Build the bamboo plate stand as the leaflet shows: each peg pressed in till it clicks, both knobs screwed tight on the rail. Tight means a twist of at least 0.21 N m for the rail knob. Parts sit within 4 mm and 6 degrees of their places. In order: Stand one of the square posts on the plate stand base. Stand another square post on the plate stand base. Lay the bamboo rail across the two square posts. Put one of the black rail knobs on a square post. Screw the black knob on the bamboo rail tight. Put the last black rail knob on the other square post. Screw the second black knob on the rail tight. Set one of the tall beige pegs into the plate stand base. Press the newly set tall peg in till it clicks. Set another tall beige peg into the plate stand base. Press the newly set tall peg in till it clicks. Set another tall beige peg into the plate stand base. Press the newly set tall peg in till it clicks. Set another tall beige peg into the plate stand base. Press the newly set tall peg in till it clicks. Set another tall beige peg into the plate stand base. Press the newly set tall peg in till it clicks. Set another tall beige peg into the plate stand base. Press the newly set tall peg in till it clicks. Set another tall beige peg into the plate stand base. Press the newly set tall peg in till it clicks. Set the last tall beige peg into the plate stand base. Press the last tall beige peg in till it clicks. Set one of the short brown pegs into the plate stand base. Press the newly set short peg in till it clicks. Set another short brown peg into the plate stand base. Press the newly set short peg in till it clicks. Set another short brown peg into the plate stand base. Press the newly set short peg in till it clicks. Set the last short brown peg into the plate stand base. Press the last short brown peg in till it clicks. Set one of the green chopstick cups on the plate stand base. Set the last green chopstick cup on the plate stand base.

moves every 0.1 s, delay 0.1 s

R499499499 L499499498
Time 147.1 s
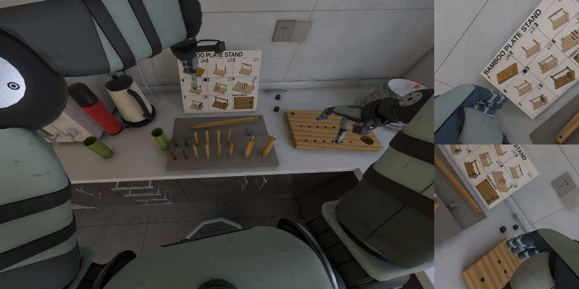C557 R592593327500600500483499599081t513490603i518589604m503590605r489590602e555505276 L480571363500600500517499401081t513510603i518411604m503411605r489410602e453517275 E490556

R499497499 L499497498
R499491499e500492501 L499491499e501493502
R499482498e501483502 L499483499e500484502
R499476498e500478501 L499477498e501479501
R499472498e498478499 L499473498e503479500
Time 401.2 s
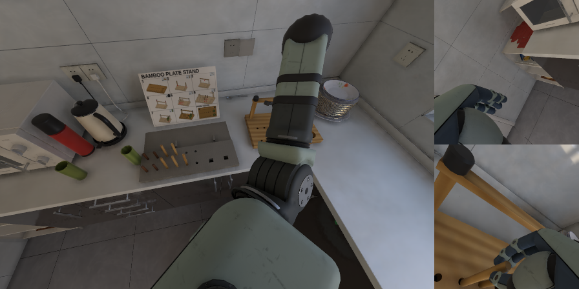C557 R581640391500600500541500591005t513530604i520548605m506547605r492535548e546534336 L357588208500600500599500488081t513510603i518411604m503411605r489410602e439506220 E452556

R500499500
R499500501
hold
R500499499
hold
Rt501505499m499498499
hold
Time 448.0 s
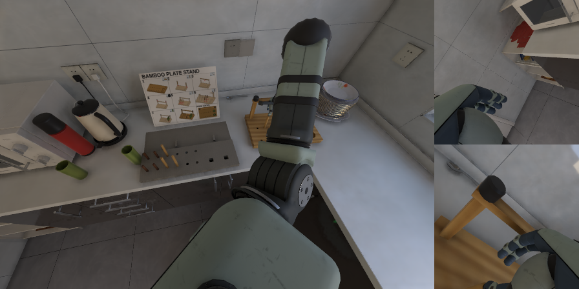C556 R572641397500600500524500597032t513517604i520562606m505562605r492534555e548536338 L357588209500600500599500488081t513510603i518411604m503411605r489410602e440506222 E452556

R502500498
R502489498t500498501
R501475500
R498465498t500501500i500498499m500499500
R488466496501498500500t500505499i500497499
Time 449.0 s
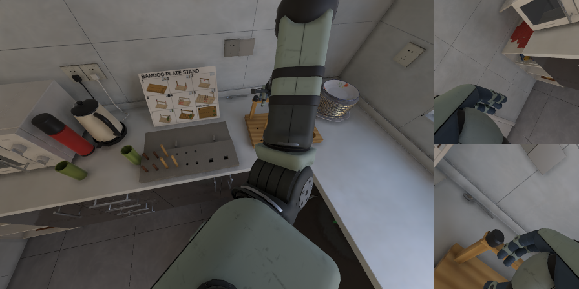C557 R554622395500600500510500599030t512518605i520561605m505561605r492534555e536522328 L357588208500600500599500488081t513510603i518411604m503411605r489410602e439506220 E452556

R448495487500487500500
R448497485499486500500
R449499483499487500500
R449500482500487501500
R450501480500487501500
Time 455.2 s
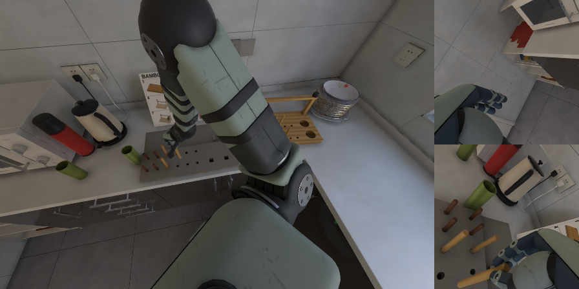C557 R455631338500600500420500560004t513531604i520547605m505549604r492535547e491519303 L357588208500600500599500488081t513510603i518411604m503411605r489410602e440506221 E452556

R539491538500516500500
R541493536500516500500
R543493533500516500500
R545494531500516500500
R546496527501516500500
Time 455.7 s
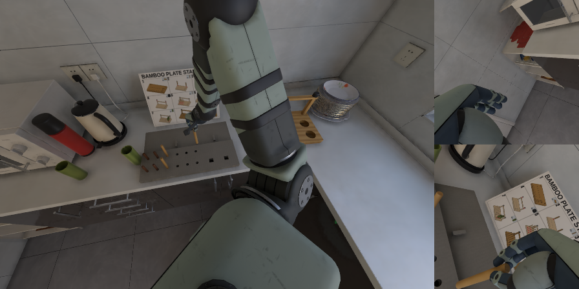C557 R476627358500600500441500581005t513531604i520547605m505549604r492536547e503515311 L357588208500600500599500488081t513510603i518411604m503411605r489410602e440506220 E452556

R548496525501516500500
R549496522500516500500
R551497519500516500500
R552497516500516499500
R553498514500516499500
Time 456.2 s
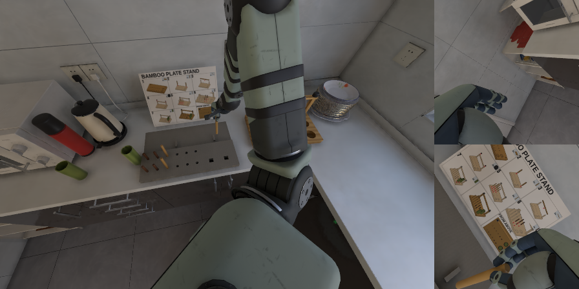C557 R502625371499600500468500595005t513531604i520547605m505549604r492536547e515514317 L357588208500600500599500488081t513510603i518411604m503411605r489410602e440506220 E452556

R553499510501515500500
R553500507501515500500
R555500504500516500500
R555500500500516500500e514503504
R555501496500516500500e504505506
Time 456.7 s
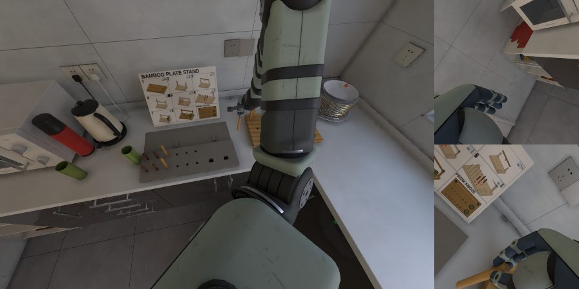C557 R531625376499600500498500600005t513531604i520547605m505549604r492536547e528515320 L357588208500600500599500488081t513510603i518411604m503411605r489410602e439506220 E452556

R553502494500516499500e506506507
R553504491500516499500e513506508
R552506488500516500500t500504499r500500501e509510511
R548508487500515500500e508511512
R540509487500512499500e513510510
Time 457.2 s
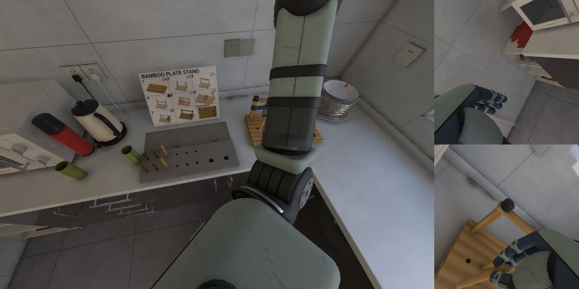C557 R560627373499600500528500596005t513531604i520547605m505549604r492536547e534518324 L357588208500600500599500488081t513510603i518411604m503411605r489410602e439506220 E452556

R528510490501508499500e513510508
R515510493501505500500
R507507495
hold
hold
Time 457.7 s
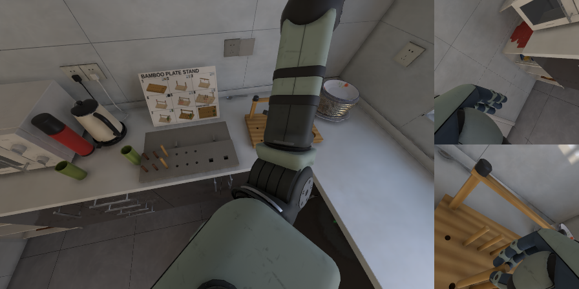C557 R573632368500600500541500591005t513530604i520547605m505549604r492536548e539522328 L357587208500600500599500488081t513510603i518411604m503411605r489410602e439506220 E452556

hold
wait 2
R499498498
hold
R499499498
hold
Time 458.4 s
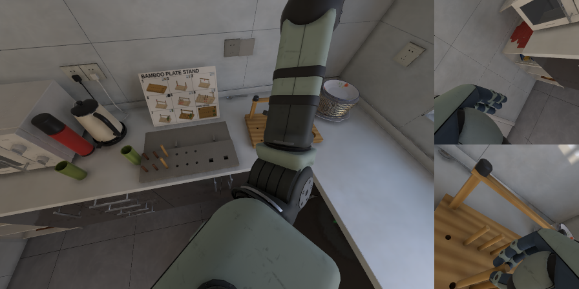C557 R573632368500600500541500591005t513530604i520547605m505549604r492536548e539522328 L357587208500600500599500488081t513510603i518411604m503411605r489410602e439506220 E452556

hold
R501504499
R501509500
R501510500
R500508500
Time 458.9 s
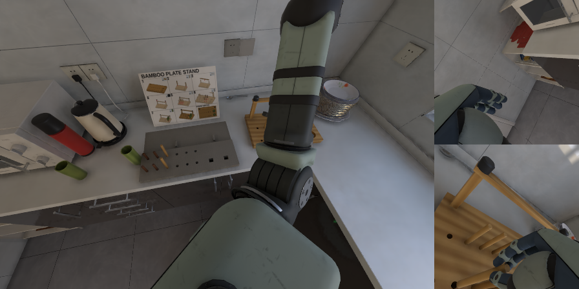C557 R573634368500600500541500591005t513530604i520547605m505549604r492536548e540524329 L357587208500600500599500488081t513510603i518411604m503411605r489410602e439506221 E452556

R500507499
R500506499
hold
R500500498
hold
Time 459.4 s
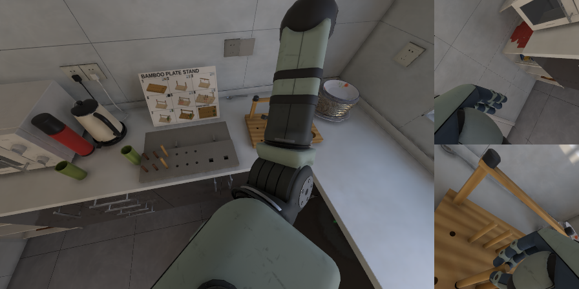C557 R573638369500600500541500591005t513530604i520547605m505549604r492536548e541526332 L357587208500600500599500488081t513510603i518411604m503411605r489410602e439506220 E452556

hold
R500501499
R501502499
R501502499
R501502498
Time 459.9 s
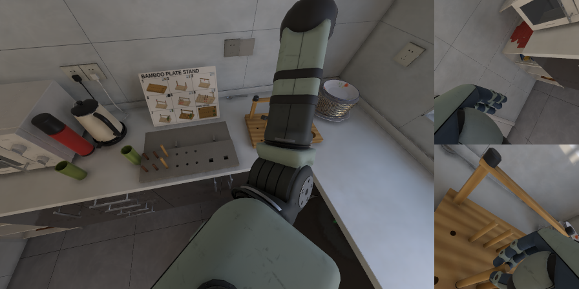C557 R573639368500600500541500591005t513530604i520547605m505549604r492536548e542527332 L357587208500600500599500488081t513510603i518411604m503411605r489410602e439506220 E452556

R500503498
R500503498
R499503497
R498503496
R498502497
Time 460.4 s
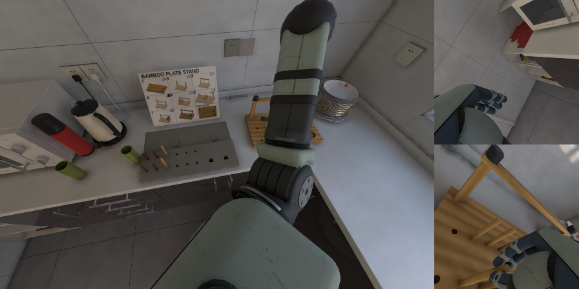C557 R573641368500600500541500591005t513530604i520547605m505549604r492536548e542528333 L357587208500600500599500488081t513510603i518411604m503411605r489410602e439506220 E452556

hold
hold
hold
R500501499t499505499i500499500
R500502499t499503499m500499499
Rt500501500m500499500
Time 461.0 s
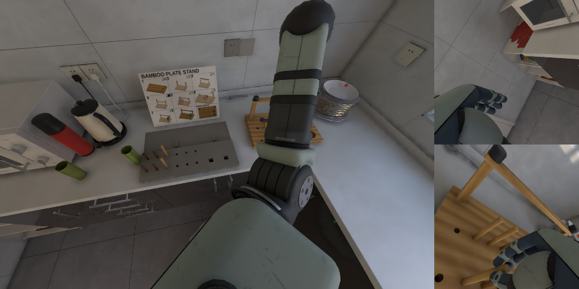C557 R573642368500600500541500591005t512530604i520547605m505549604r492536548e542529333 L357587208500600500599500488081t513510603i518411604m503411605r489410602e439506220 E452556

Rt500499500i500500499m500501500
Ri500501500
R501499498t500499500i500502500m500501500
Rt500499500m500501500
R500499499t500497500i500503500m500503500
Rt500493500i500508500m500507500r500499502
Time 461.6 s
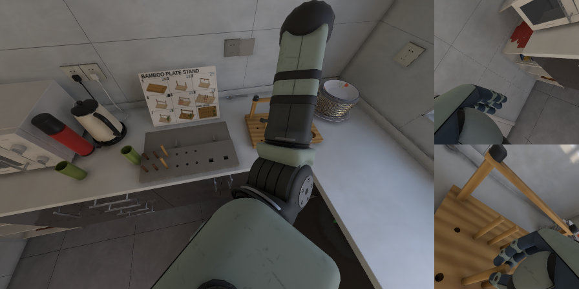C557 R573642368500600500541500591008t512529604i520549605m504550604r492536548e542529333 L357587208500600500599500488081t513510603i518411604m503411605r489410602e439506220 E452556

Rt500490500i500511500m500510501r500499504
Rt500491500i500510500m501509501r500499504
Rr500499504
Ri500503500r500499503
Rr500499503
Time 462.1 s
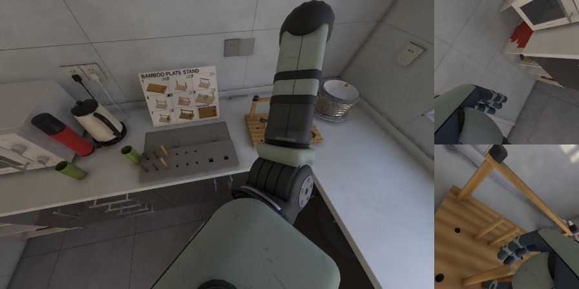C557 R573642368500600500541500591030t512518604i520561605m505561605r492535553e542529333 L357587208500600500599500488081t513510603i518411604m503411605r489410602e439506220 E452556

Rt501499500
hold
R500498499
R500497499
R500493498
R501488499
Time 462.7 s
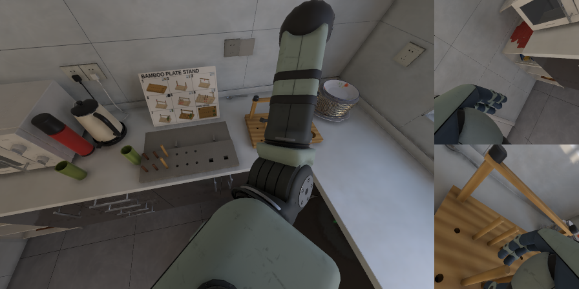C557 R572642368500600500541500591032t513517604i520562605m505562605r492534556e542529333 L357587208500600500599500488081t513510603i518411604m503411605r489410602e439506220 E452556

R503482503
R505480507
R506485511
R507492512
R505497508
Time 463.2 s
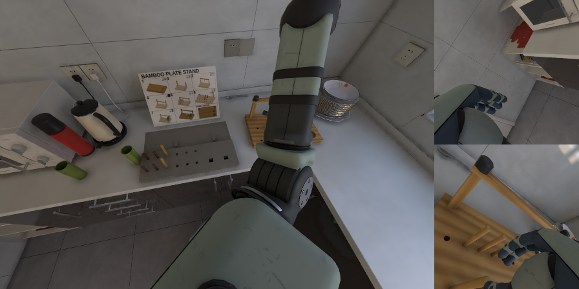C557 R574634371500600501541500591033t513517604i520562605m505562605r492534556e540524330 L357588208500600500599500488081t513510603i518411604m503411605r489410602e439506221 E452556

hold
hold
R500499498500500500500
hold
hold
R500505498
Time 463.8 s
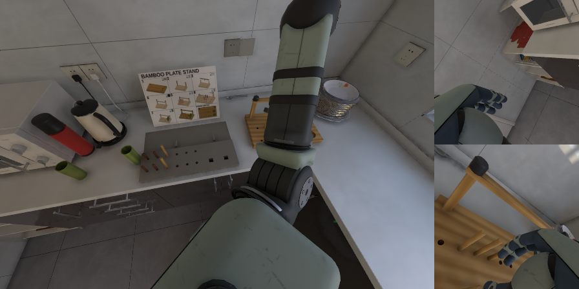C557 R575633373500600500541500591033t513517604i520562605m505562605r492534556e540525330 L357587208500600500599500488081t513510603i518411604m503411605r489410602e439506220 E452556

R500511498
R500512498
R501511499
R500511499
R500511499
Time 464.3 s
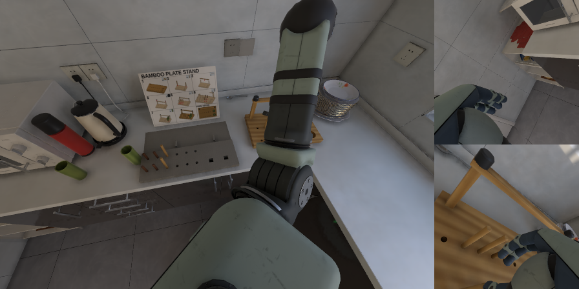C557 R576638373500600500541500591033t513517604i520562605m505562605r492534556e542528333 L357587208500600500599500488081t513510603i518411604m503411605r489410602e439506220 E452556

R500513498t499499501
R501513499
R501511498
hold
Rt499498501
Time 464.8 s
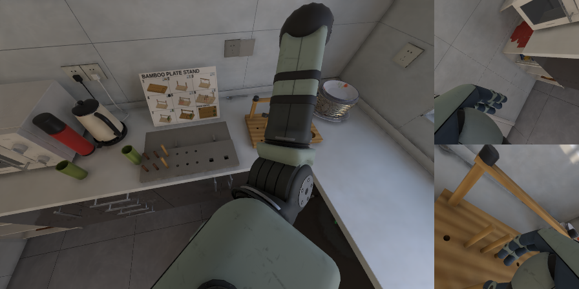C556 R576641374500600500541500591032t513518604i520562605m505562605r492534556e544530335 L357588209500600500599500488081t513510603i518411604m503411605r489410602e440506222 E452556

hold
R502509499t499497501
R502502499
R500493499t499499500i500499500m500499500
R492486500500498499500t500504499m500498499r500500499
R481481499501495499500t500502500m500499500r499500500
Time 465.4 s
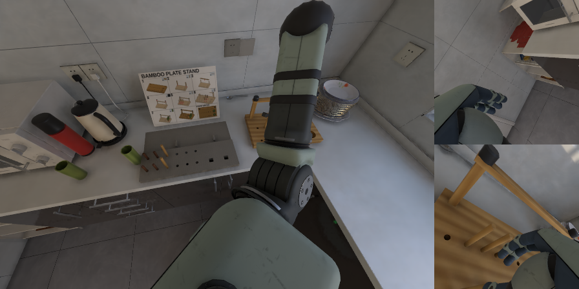C557 R575640373499600499541501591033t512516605i520562605m505562605r492534556e542529333 L357587208500600500599500488081t513510603i518411604m503411605r489410602e439506220 E452556

R467483499501491500500
R455486500500487500500
R448490500500485500500
R448493499500485500500r501500500
R447495498500484500500
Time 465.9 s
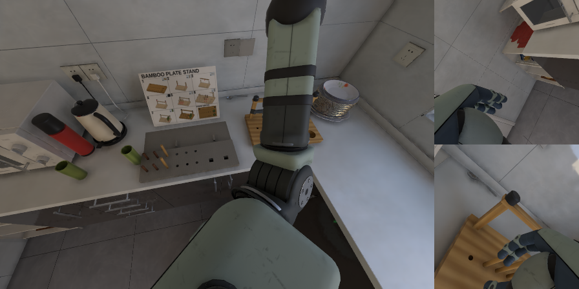C557 R556632374500600500523500597031t512518605i520561605m505561605r491534555e531521328 L357587208500600500599500488081t513510603i518411604m503411605r489410602e440506221 E452556

R446496497500483500500
R446497495500483501500
R447497494500484501500
R447498492500484500500
R446499492500483500500
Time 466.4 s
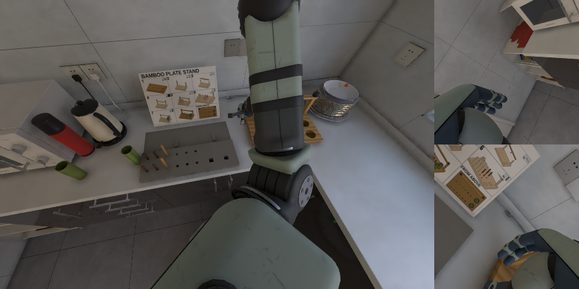C557 R526630373500600500492500600031t512518605i520561605m505561605r492534555e518518323 L357587208500600500599500488081t513510603i518411604m503411605r489410602e440506220 E452556

R447499491500483500500
R448499489499484501500
R447500487499484501500
R448501487500484500500
R449501486500484500500
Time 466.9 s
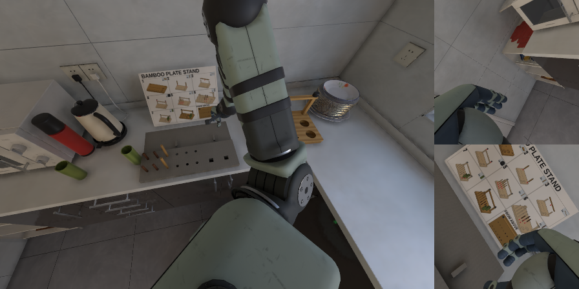C557 R496630368500600499462501592031t512518605i520561605m505561605r492534555e505519317 L357588208500600500599500488081t513510603i518411604m503411605r489410602e440506220 E452556

R449501484500484501500
R448502483500484501500
R449503482500485500500
R449503481500486500500
R450504481500486501500
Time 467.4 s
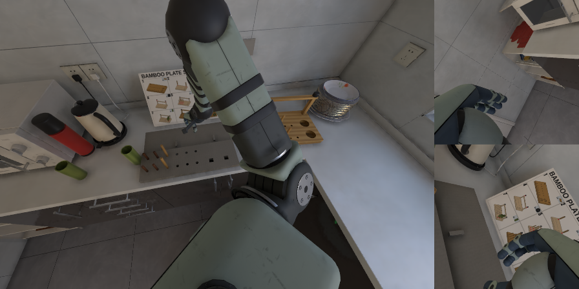C557 R468631360501600500436501577031t512518605i520561605m505561605r492534555e493521311 L357588208500600500599500488081t513510603i518411604m503411605r489410602e440506220 E452556

R451506480500486501500
R452508479500487500500
R456510480500488500500
R463511483500490501500
R476512488500494501500e491513505
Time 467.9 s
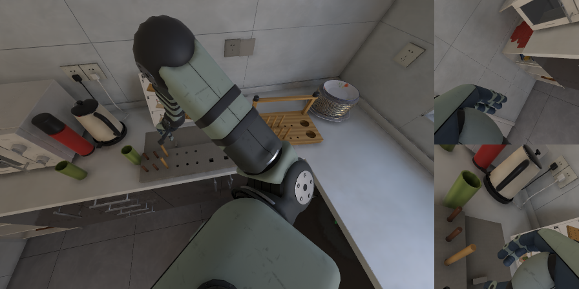C557 R441635349501600500419501559031t512518605i520561605m505561605r492534555e482528305 L357588208500600500599500488081t513510603i518411604m503411605r489410602e440506220 E452556

R487512493500497501500e498510511
R496507497500498501500
hold
R501499500500500500500
hold
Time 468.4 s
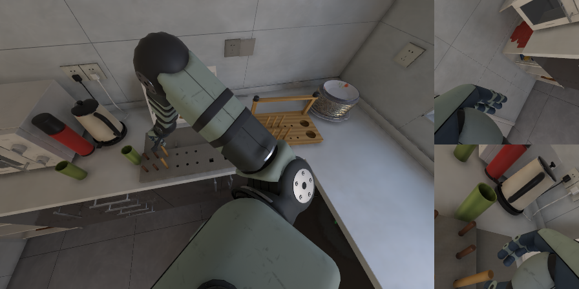C557 R433640345500600500415500553031t512518605i520561605m505561605r492534555e480532307 L357588208500600500599500488081t513510603i518411604m503411605r489410602e440506220 E452556

hold
hold
hold
R503500501
hold
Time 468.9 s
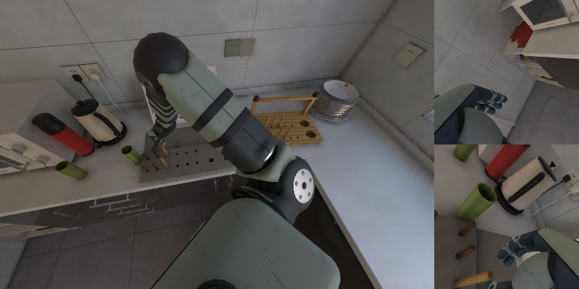C557 R433640346500600500415500553031t512518605i520561605m505561605r492534555e480532307 L357588208500600500599500488081t513510603i518411604m503411605r489410602e440506220 E452556

hold
hold
R502507498t500505499i500497500m500496500
R503513497t500508500i500494500m500493500
R502514498t500511500i500491500m500490500
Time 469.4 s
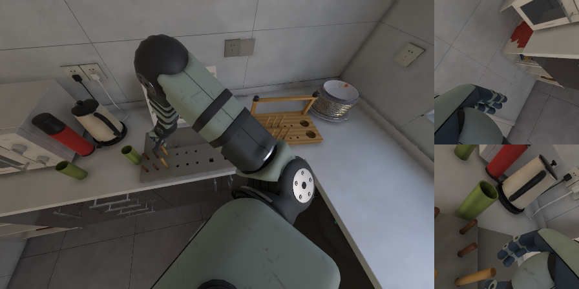C557 R434642346500600500415500553027t513520605i520559605m505559605r492534555e480533308 L357588208500600500599500488081t513510603i518411604m503411605r489410602e440506221 E452556

R502511499t500507500i500490500m500495500
R501506500i500495500m500495500
Rt500503500i500496500m500496500
Rt500505499i500499500m500497499
Rt501511497i499496499m500495498r500500498
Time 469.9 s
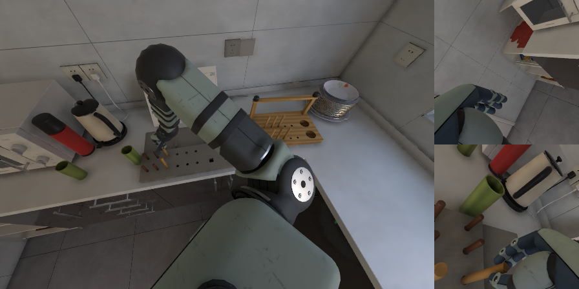C557 R434646345500600500415500553008t513529605i520550605m505549605r492534555e478536309 L357588208500600500599500488081t513510603i518411604m503411605r489410602e440506220 E452556

Ri499496498
R501498499t501507497r500500497
R501493499t501506498i499495498
R501488500r500500498
R501485500t501507498r500500498
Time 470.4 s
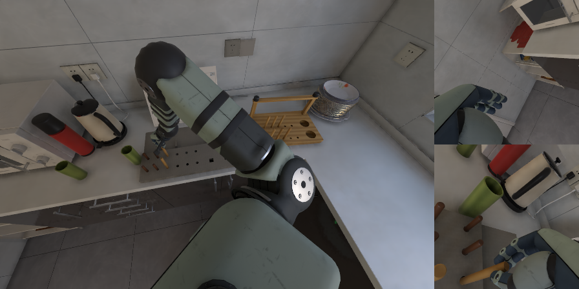C557 R434644345500600500415500553005t512531604i520550605m506548605r492534552e478536309 L357588208500600500599500488081t513510603i518411604m503411605r489410602e440506220 E452556

R502483500t501508498r500500498
R502485499r500500498
R501488500r500500498
Rt501507498r500501498
R501498500t501506498
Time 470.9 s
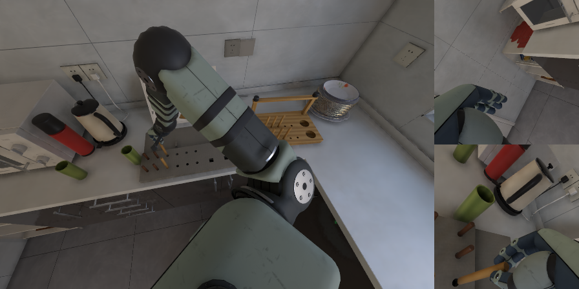C557 R434637345500600500415500553005t512531604i520549605m506548605r492534549e481530307 L357588208500600500599500488081t513510603i518411604m503411605r489410602e440506221 E452556

Ri499496499
Rt501505498m499498499r499501499
R502498500r499501500
R504492501t501505499
R508486504500502500500m500499500r500500501
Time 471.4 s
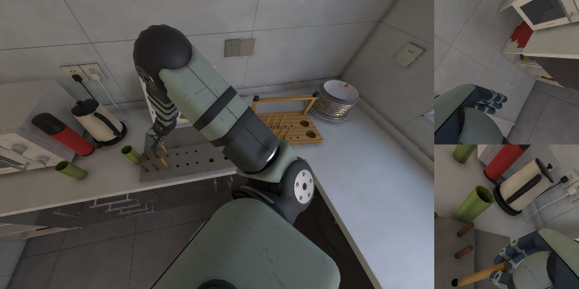C557 R434637345500600500415500553005t512531604i520549605m505548604r491535548e481530307 L357588208500600500599500488081t513510603i518411604m503411605r489410602e440506220 E452556

R518484510500506500500
R529485516500509500500
R538487521500511500500
R544488524500513500500
R547490524500514500500
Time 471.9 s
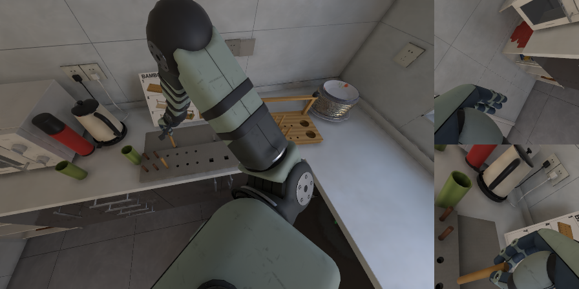C557 R448629353500600500424500565005t512531605i520549605m505548605r491535549e488523307 L357588208500600500599500488081t513510603i518411604m503411605r489410602e440506221 E452556

R548492523500514500500
R548494522501514500500
R548495522501514500500
R549495521500514500500
R549495520500514500500
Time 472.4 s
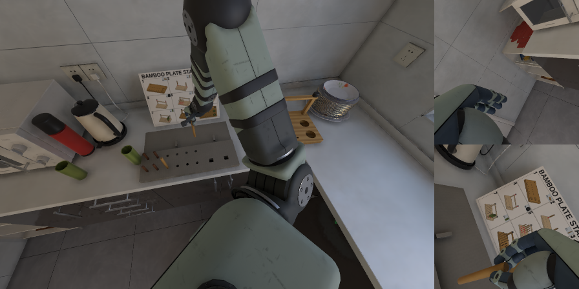C557 R474626366500600500444500583005t512531605i520549605m505548605r491535549e500518313 L357588208500600500599500488081t513510603i518411604m503411605r489410602e440506220 E452556

R550497518500514499500
R550497518500514499500t501506498m500498499
R549497517500514500500
R549498516500514500500
R551499514500514500500
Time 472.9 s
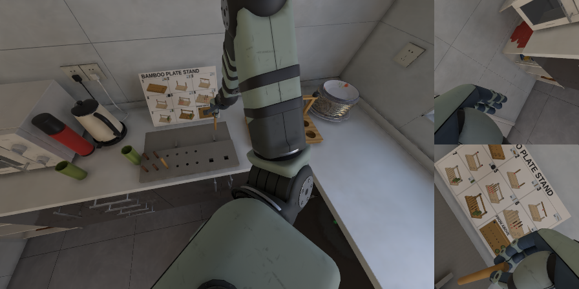C557 R501624376500600500468500595005t512531604i520550605m505548605r491535549e513516318 L357588208500600500599500488081t513510603i518411604m503411605r489410602e440506220 E452556

R551499514501514500500
R551499513501514500500
R551500512500514499500
R550501511500514499500
R551502510500514500500
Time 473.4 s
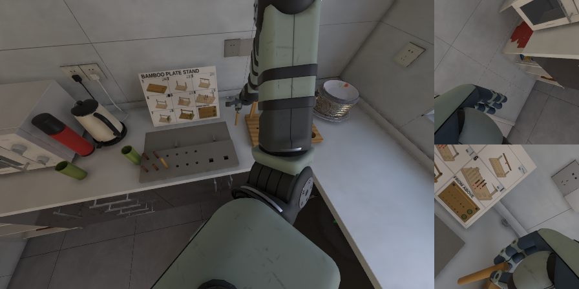C557 R529625383500600500494500600005t512531604i520550605m505548605r491535549e525517322 L357588208500600500599500488081t513510603i518411604m503411605r489410602e439506220 E452556

R551503509501514500500
R551505509501514500500
R545507507500512500500
R538509504500511500500
R527511502500508499500
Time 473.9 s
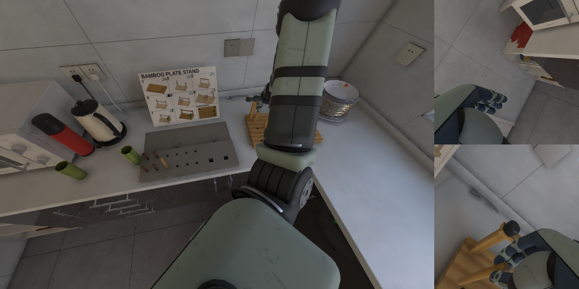C557 R555628388500600499519501598005t512531604i520550605m505548605r491535549e536521327 L357588208500600500599500488081t513510603i518411604m503411605r489410602e439506220 E452556

R516510501501504499500
R506505500501502500500
R501501498
hold
hold
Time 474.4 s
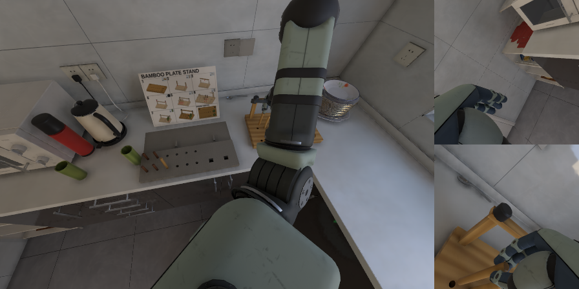C557 R561632389500600500525500597005t512531604i520550605m505548605r491535549e540525330 L357588208500600500599500488081t513510603i518411604m503411605r489410602e439506220 E452556

hold
hold
hold
R499498498
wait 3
R500505499
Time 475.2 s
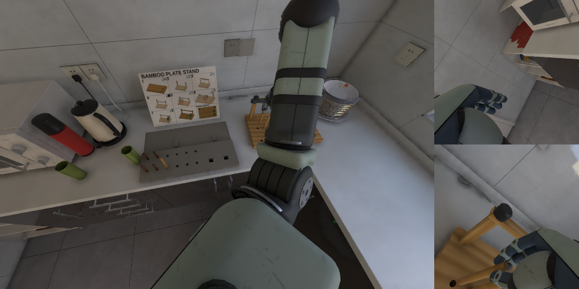C557 R561632389500600500525500597005t512531604i520550605m505548605r491535549e540525330 L357588208500600500599500488081t513510603i518411604m503411605r489410602e439506220 E452556

R499510499
R500510499
R500509499
R500507499
R500506498
